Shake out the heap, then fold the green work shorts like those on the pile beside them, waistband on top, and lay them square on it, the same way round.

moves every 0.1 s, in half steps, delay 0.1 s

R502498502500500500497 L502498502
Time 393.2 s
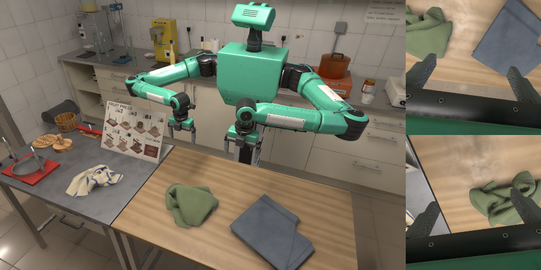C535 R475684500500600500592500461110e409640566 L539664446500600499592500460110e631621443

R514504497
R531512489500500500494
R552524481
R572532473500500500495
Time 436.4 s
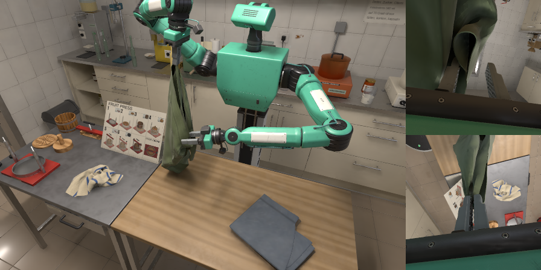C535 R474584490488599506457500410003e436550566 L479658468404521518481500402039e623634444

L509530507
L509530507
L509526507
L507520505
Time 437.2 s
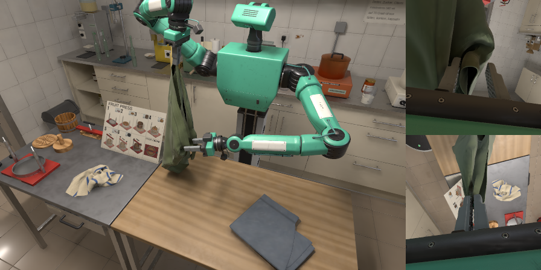C535 R474584490488599506457500410003e436550566 L481667470404521517482500402039e625644446

hold
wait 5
L502498504498500500483
L503498508498500500469
L503498508500500500500
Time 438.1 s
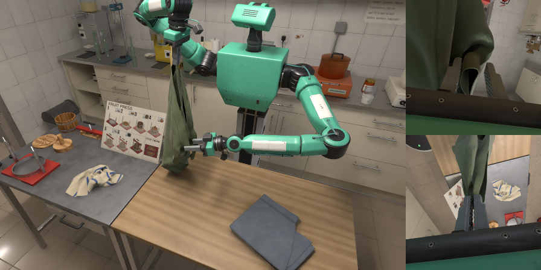C535 R474584490488599506457500410003e436550566 L481667470404521517482499402014e625644446

L503498508
L503498506500500500497
hold
L502498502500500500504
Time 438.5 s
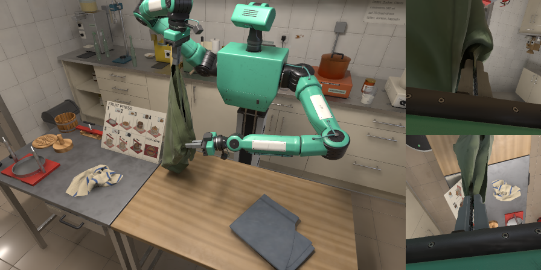C535 R474584490488599506457500410003e436550566 L481668471404521517482500402003e625645446

L502498502500500500495
hold
hold
hold
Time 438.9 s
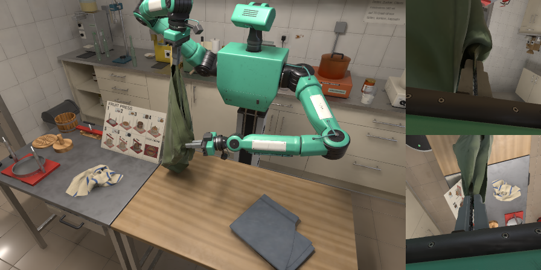C535 R474584490488599506457500410003e436550566 L481668471404521517482500402003e625645446

hold
hold
hold
hold
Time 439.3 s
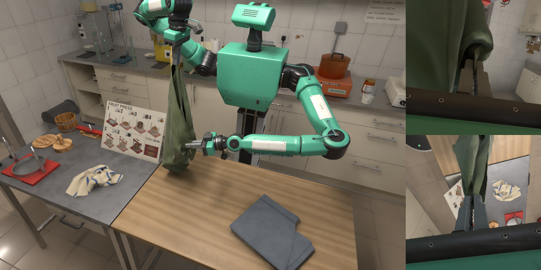C535 R474584490488599506457500410003e436550566 L481668471404521517482500402003e625645446

hold
hold
hold
hold
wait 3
